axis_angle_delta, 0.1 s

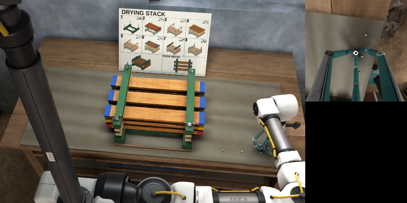R 444 -616 25, 0 0 -100, -91 41 0, 13, tips 0 -14 200, 11 6 201, -11 6 201. Base. Camera -296 -253 1302, 59 7 -81, 10 -99 -1

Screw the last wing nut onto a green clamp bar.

position: 0.0 0.0 -0.1; gripper: 0.0; thumb: 0.0 0.5 -0.1; index: -0.6 -0.4 -0.2; middle: 0.5 -0.3 -0.1
base: 0.0 0.0 0.0
